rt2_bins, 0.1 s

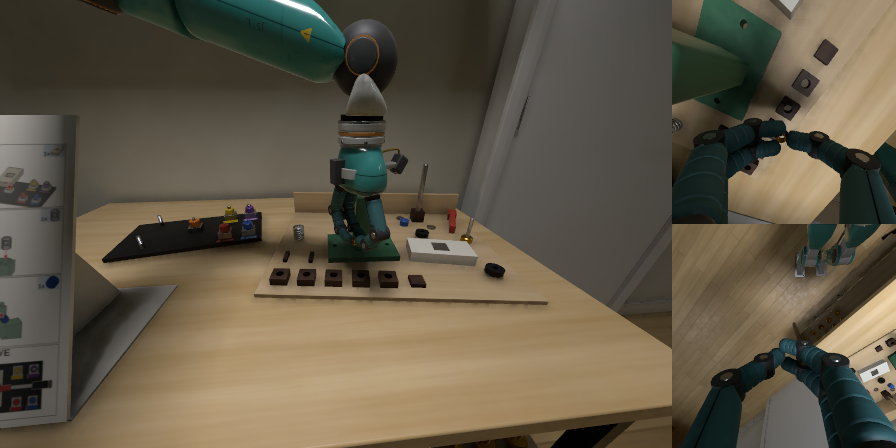R 332 -272 336, 0 1 -100, 0 100 1, 0, tips 0 -7 145, 12 3 146, -12 3 146. L 443 211 83, 0 0 -100, -42 -91 0, 2, tips 0 11 129, 12 -6 130, -12 -10 131. Base. Head 37 26. Camera 181 55 266, 72 54 -44, 60 -80 0

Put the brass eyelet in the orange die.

0 128 128 128 128 128 128 255 128 128 128 128 128 128 128 128 128 125 143 127 128 128 128 255 128 128 128 128 128 128 128 128 128 128 128 128 128 128
